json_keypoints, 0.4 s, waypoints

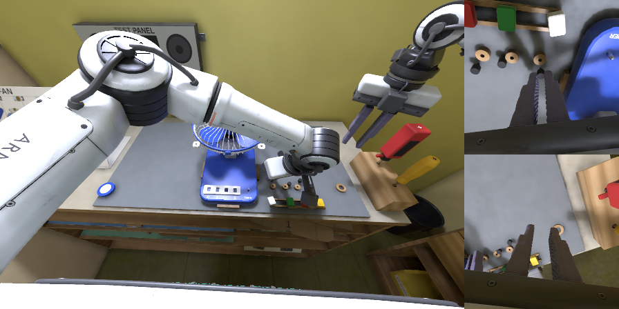R 484 -333 176, 0 0 -100, -50 -87 0, 24. L 437 -121 44, 36 9 -93, -26 97 0, 11. Camera 148 3 488, 65 3 -76, 4 -100 0
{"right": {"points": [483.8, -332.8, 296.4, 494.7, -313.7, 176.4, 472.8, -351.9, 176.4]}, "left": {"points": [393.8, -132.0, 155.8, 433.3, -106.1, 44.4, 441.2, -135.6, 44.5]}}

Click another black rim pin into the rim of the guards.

{"right": {"points": [466.6, -309.6, 299.8, 481.8, -293.3, 179.9, 459.9, -331.5, 180.0]}, "left": {"points": [374.1, -105.1, 215.4, 414.8, -84.2, 104.1, 420.0, -103.5, 104.1]}}
